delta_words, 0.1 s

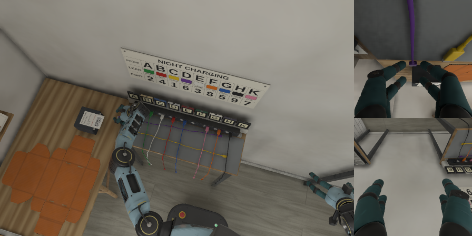R 552 997 93, 16 82 55, -96 0 28, 112, tips 19 -66 131, 19 66 131, -19 66 131, -19 -66 131. L -318 1356 490, -63 76 16, -24 0 -97, 27, tips 19 22 131, 19 -21 131, -19 -22 131, -19 22 131. Base. Camera 2227, 0 94 33, 100 0 0

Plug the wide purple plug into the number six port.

R right 0t500500500i500500500m500500500r500500500 L left 3 down 3 away 1 tipaway 1 ccw 2 tipleft 4 open 1t500500500i500500500m500500500r500500500 B500500500
